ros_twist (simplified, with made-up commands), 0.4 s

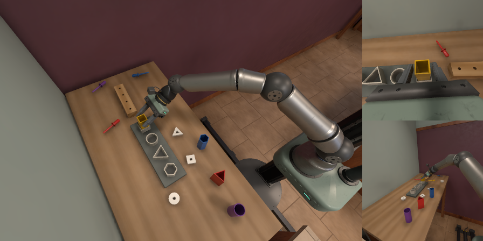R 625 -536 98, 79 1 -61, 2 -100 0, 50. Base. Camera 731 -121 788, -32 -40 -86, -84 53 6

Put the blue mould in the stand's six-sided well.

twist: {linear: {x: -0.037, y: 0.007, z: 0.105}, angular: {x: 0.01, y: 0.00, z: -0.01}}
gripper: {position: 0.050}
cmd_vel: {linear: {x: 0.000, y: 0.000}, angular: {z: 0.000}}
